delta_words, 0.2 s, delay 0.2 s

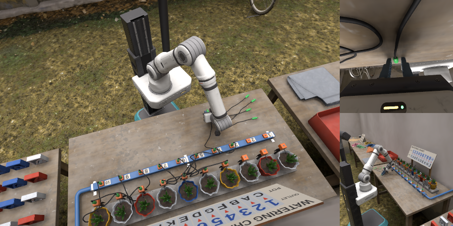R 190 952 581, -14 70 70, -98 1 -20, 24. Base. Camera 969, -4 85 52, 100 5 0

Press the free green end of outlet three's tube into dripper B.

R right 0 tipaway 0 close 24 B500500500
